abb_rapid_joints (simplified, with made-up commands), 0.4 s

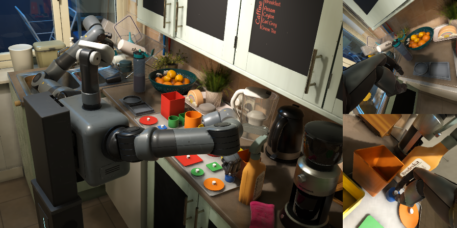R joints 90 74 -93 105 -105 101 -44, 498 -281 955, 0 0 -100, 4 -100 0, 0, tips 15 36 123, 24 58 124, 6 45 64, -14 43 56. L joints -15 83 55 115 72 -104 41, 405 551 1215, 0 0 -100, -82 -57 0, 14, tips 17 -25 123, 25 -67 125, 6 -44 75, -13 -40 67. Torso joints 634. Base. Camera -445 -1088 1826, 55 70 -45, 80 -60 4
T_ROB_R: MoveAbsJ [90.3,73.5,-93.3,105.2,-104.8,100.8,-43.8], v10, fine, tool0;
T_ROB_R: g_MoveTo 0.0;
T_ROB_R: Set_thumb [15.4,35.6,123.1];
T_ROB_R: Set_index [24.5,57.6,124.3];
T_ROB_R: Set_middle [5.6,45.0,63.6];
T_ROB_R: Set_ring [-13.6,42.9,56.2];
T_ROB_L: MoveAbsJ [-15.1,82.8,54.9,114.9,71.7,-103.9,41.2], v10, fine, tool0;
T_ROB_L: g_MoveTo 14.2;
T_ROB_L: Set_thumb [17.1,-24.9,123.4];
T_ROB_L: Set_index [25.3,-67.1,125.1];
T_ROB_L: Set_middle [5.6,-44.0,75.4];
T_ROB_L: Set_ring [-13.1,-40.1,67.1];
Set_torso [634.4];
Set_base [0.0,0.0,0.0];

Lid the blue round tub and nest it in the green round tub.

T_ROB_R: MoveAbsJ [92.6,74.1,-91.8,106.1,-103.4,103.2,-45.7], v80, fine, tool0;
T_ROB_R: Set_thumb [18.1,40.0,122.0];
T_ROB_R: Set_index [24.5,53.6,123.4];
T_ROB_R: Set_middle [5.6,45.0,64.0];
T_ROB_R: Set_ring [-13.6,42.9,57.1];
T_ROB_L: MoveAbsJ [-15.1,82.9,54.7,114.9,71.7,-103.8,41.3], v10, fine, tool0;
T_ROB_L: Set_thumb [17.2,-24.9,123.4];
T_ROB_L: Set_index [26.0,-67.3,125.2];
T_ROB_L: Set_middle [5.6,-44.1,75.5];
T_ROB_L: Set_ring [-13.1,-39.4,66.6];
